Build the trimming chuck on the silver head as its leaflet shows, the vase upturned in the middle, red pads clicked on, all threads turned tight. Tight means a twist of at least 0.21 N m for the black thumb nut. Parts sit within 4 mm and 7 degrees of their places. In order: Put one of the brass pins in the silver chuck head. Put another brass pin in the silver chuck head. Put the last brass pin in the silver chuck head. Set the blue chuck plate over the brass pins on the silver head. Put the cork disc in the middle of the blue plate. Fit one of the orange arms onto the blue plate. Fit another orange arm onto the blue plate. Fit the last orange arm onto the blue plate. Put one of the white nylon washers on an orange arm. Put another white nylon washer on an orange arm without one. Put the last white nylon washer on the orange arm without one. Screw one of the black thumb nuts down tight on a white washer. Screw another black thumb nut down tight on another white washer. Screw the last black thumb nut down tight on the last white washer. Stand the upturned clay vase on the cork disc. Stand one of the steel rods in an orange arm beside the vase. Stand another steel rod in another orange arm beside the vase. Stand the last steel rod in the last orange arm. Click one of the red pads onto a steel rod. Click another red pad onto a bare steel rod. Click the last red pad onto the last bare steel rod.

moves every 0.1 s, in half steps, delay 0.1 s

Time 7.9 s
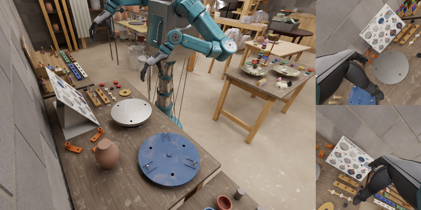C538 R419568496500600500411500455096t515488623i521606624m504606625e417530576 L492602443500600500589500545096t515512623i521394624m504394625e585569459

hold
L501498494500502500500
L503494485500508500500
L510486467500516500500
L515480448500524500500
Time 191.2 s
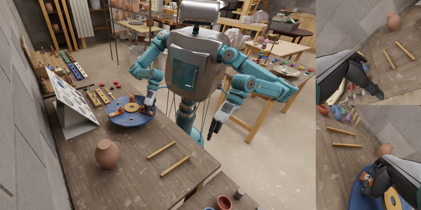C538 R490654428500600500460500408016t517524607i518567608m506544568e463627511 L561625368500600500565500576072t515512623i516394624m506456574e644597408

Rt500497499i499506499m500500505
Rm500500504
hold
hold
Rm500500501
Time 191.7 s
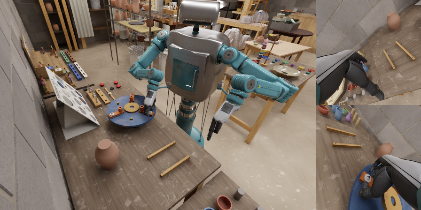C538 R490654428500600500460500408022t517521607i517573607m506544574e463627511 L561625368500600500565500576072t515512623i516394624m506456574e644597408

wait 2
R500490500t500501500i500499500
R500474500
R497456502500498500500
R490444510500494500500
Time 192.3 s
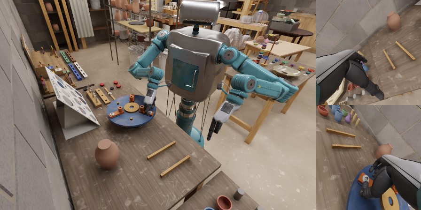C538 R490649428500600500460500408021t517522606i517572607m506544574e462625509 L562625368500600500565500576072t515512623i516394624m506456574e644597408

R476444524500488500500
R460454539500484500500
R442474556500476500500
R431492567500470500500
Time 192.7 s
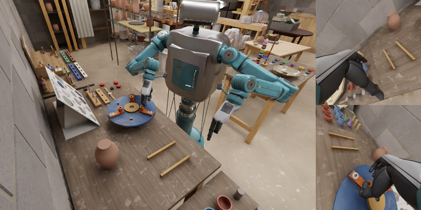C538 R482639436500600499472499404021t517522606i517572607m506544574e454621517 L562625368500600500565500576072t515512623i516394624m506456574e644597408

R424500572502468499500e446482606
R423502573503466500500e451474610
R423502576500466500500
R423504576500466500500
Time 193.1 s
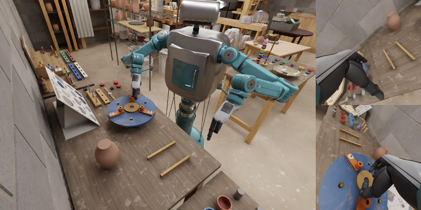C538 R466640451500600500496500400021t517522606i517572607m506544574e445617540 L561625368500600500565500576072t515512623i516394624m506456574e644597408

R424504575502468499500
R423508573502468499500
R424514572500468500500
R424522572500468500500
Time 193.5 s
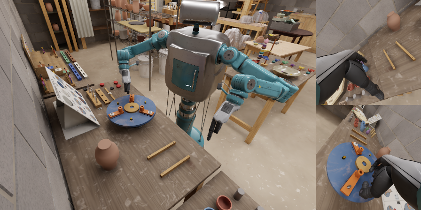C538 R450641467500600500519500402021t517522606i517572607m506544574e442611560 L562625368500600500565500576072t515512623i516394624m506456574e644597408

R426530571501468502500
R428534570501468502500
R429538571500468500500
R429538571500468500500
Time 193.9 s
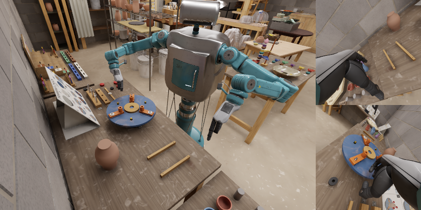C538 R434648482500600499541499409021t517522606i517572607m506544574e443607570 L562625368500600500565500576072t515512623i516394624m506456574e644597408

R428538570501466502500
R428538570501466502500
R431540567503468500500
R434540565501470502500
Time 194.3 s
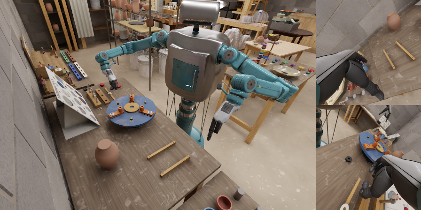C538 R419656497500600500562499421021t517522606i517572607m506544574e444607570 L561625368500600500565500576072t515512623i516394624m506456574e644597408

R445538553501476502500
R458534541501482502500
R476524524503488500500
R490514510
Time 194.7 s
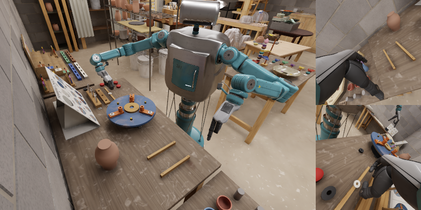C538 R410663506501600499572499430021t517522606i517572607m506544574e443609566 L561625368500600500565500576072t515512623i516394624m506456574e644597408

R495508504501498502500
R497506502
hold
hold
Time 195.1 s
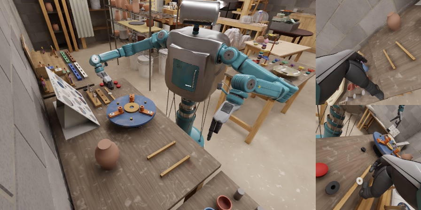C538 R409664507500600500573500431021t517522606i517572607m506544574e443609565 L561625368500600500565500576072t515512623i516394624m506456574e644597408

hold
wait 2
R502512499
R503524500
R506538501
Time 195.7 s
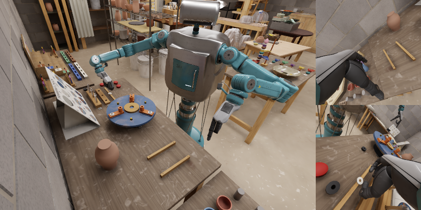C538 R410667507500600500573500431021t517522606i517572607m506544574e443610565 L562625368500600500565500576072t515512623i516394624m506456574e644597408

R503546500501500502500
R503540500
R500530500
R500518500
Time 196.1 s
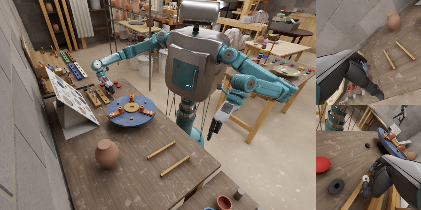C538 R410675507500600500573500431021t517522606i517572607m506544574e444613563 L561625368500600500565500576072t515512623i516394624m506456574e644597408

R500510500
R500504500
hold
hold
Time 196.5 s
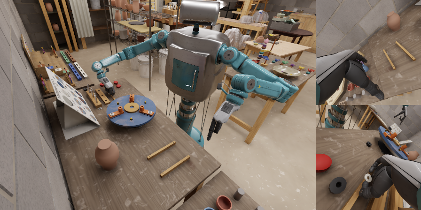C538 R410676507500600500573501431021t517522606i517572607m506544574e444614563 L561625368500600500565500576072t515512623i516394624m506456574e644597408

Rt500502500i500497500
Rt500504500i500495500
hold
Rt501503500i501495500
Rt501502500i501495500
Rt501502500i501495500
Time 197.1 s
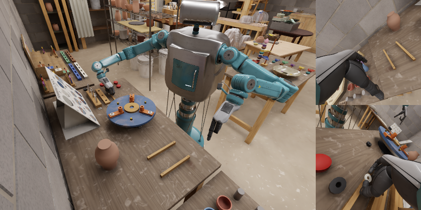C538 R410676507500600500573501431014t517526607i518566608m506544574e444614563 L561625368500600500565500576072t515512623i516394624m506456574e644597408

Rt500503500i500495500
Rt500503500i500495500
Rt500500499i500499499
R500502500t500502498i501497498m500500498
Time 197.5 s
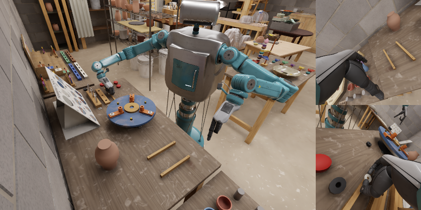C538 R410676507499600500573501431011t518527607i518562608m506544574e444614563 L562625368500600500565500576072t515512623i516394624m506456574e644597408

Rt500503498m500500497
Rt500504499i501496499m500500497
Rm500500497
R500502500t500502499m500500497
Ri500495498m500500497
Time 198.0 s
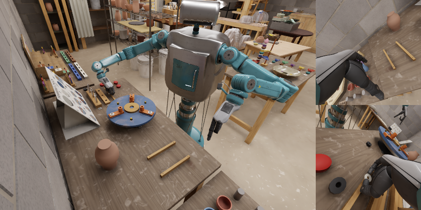C538 R410676507500600500572501431010t518528607i518563608m506544570e444614563 L562625368500600500565500576072t515512623i516394624m506456574e644597408

R500498500m500500497
R500490500m500500497
R503480498500498500500m500500497
R514464489500494500500t499501499i501496499m500500499
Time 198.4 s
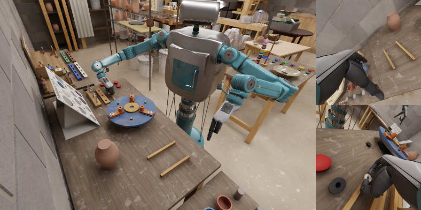C538 R410675507500600501573501431010t518528607i518563608m506544566e444613563 L561625368500600500565500576072t515512623i516394624m506456574e644597408

R527452479500488500500m500500501
R545448467500482500500i501496498
R561448457499476498500m500500502
R570450450500470497500
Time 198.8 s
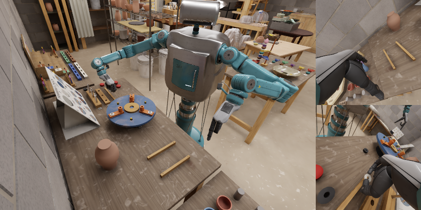C538 R418665501499600500579501439010t518528607i518563608m506544567e443611564 L561625368500600500565500576072t515512623i516394624m506456574e644597408

R576454445500468497500
R580456443499468498500
R579456445499468498500
R579456445500466500500t500502498
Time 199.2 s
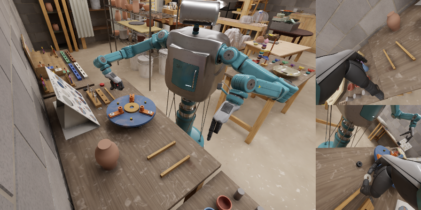C538 R434655490500600500591500459010t518528607i518563608m506544568e442612557 L561625368500600500565500576072t515512623i516394624m506456574e644597408

R578458444500468500500m500500499e496500440
R576460445500468497500e496498434
R572462449500470497500e500498432
R559474456499476498500m500500499e501494443
